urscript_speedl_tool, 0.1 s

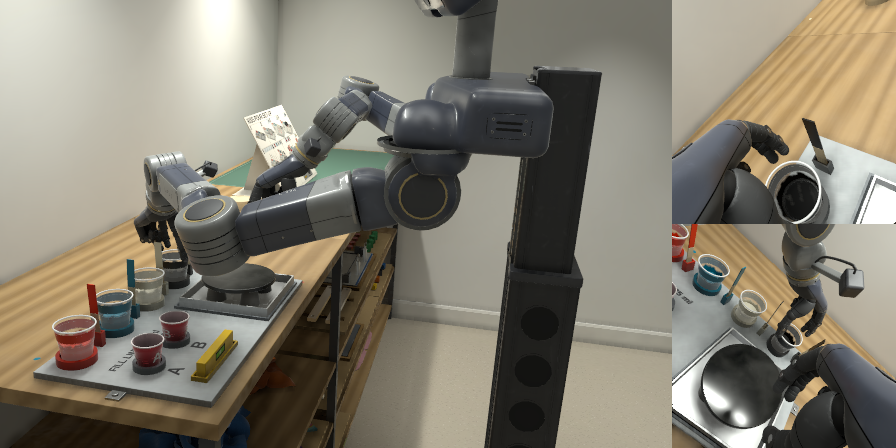R -110 366 1213, 0 100 0, -99 0 12, 33, tips 15 23 125, 24 71 126, 7 70 125, -10 40 66, -21 39 59. L -326 449 1251, 18 97 16, 66 0 -75, 73, tips 15 -3 124, 24 -92 125, 6 -91 125, -10 -40 66, -21 -39 59. Base. Camera 538, 1 29 96, 100 -4 0

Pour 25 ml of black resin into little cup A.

speedl(in_tool([0.000, 0.000, 0.000, 0.00, 0.00, 0.00]), a=5) # right
rq_move(167) # right
set_thumb([0.000, 0.000, 0.000]) # right
set_index([0.000, 0.000, 0.000]) # right
set_middle([0.000, 0.000, 0.000]) # right
set_ring([0.000, 0.000, 0.000]) # right
set_little([0.000, 0.000, 0.000]) # right
speedl(in_tool([-0.007, 0.007, 0.024, 0.00, 0.00, 0.00]), a=5) # left
rq_move(84) # left
set_thumb([0.000, -0.010, 0.000]) # left
set_index([0.000, 0.018, 0.000]) # left
set_middle([0.000, 0.000, 0.000]) # left
set_ring([0.000, 0.000, 0.000]) # left
set_little([0.000, 0.000, 0.000]) # left
set_base([0.000, 0.000, 0.00])
